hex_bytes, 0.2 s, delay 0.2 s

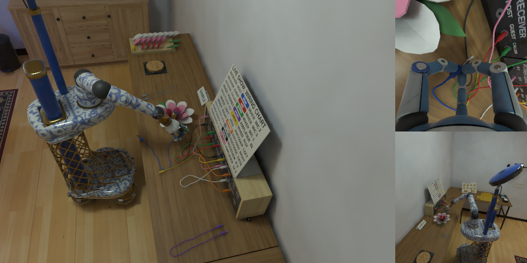R -22 1365 1209, 55 83 10, 57 -28 -78, 11, tips 0 -16 134, 9 6 132, -10 8 133. Base. Camera 1430, 4 74 67, 100 -5 0

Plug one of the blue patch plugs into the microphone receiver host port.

75A7A387780B80F7FBFFF800800800800800800800800800800800800
